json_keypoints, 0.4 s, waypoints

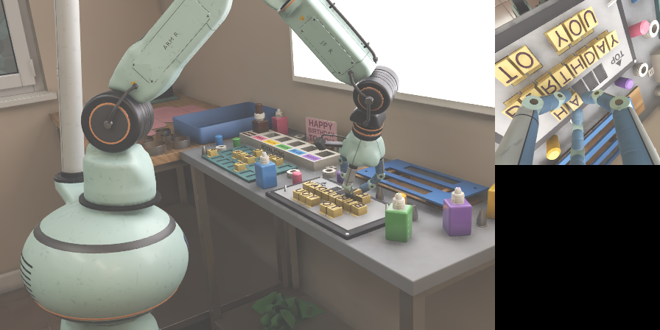R 413 -186 41, 8 39 -92, 88 41 25, 22, tips 0 -20 147, 14 8 144, -19 11 146. Base. Camera -303 -1029 471, 45 84 -31, 86 -50 -9
{"arm": {"points": [403.2, -232.5, 151.1, 394.2, -194.4, 35.7, 431.2, -177.2, 46.2], "thumb": [0.0, -19.5, 146.9], "index": [13.6, 7.7, 144.0], "middle": [-18.8, 11.2, 145.7]}, "base": [0.0, 0.0, 0.000]}

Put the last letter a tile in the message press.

{"arm": {"points": [403.2, -249.8, 141.2, 401.0, -195.3, 33.4, 424.6, -185.2, 41.4], "thumb": [0.0, -15.3, 145.4], "index": [13.4, 7.8, 144.1], "middle": [-14.5, 6.9, 143.3]}, "base": [0.0, 0.1, 0.000]}
